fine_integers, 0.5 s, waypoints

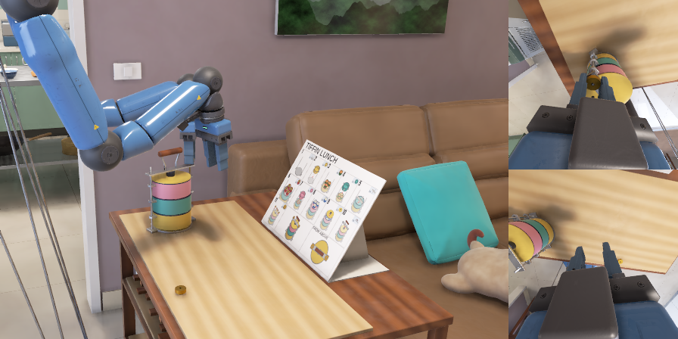R 521 -100 1077, 14 4 -99, 33 -94 1, 35. L 529 162 1014, 0 0 -100, -41 -91 0, 25. Base. Camera 3 -1484 1539, 39 87 -31, 91 -40 3
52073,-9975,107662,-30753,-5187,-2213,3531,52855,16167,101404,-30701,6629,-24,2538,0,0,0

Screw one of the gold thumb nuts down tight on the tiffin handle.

52075,-10005,107655,-30750,-5186,-2209,3531,52884,16087,101446,-31002,-4998,-9,4038,15,-7,-1
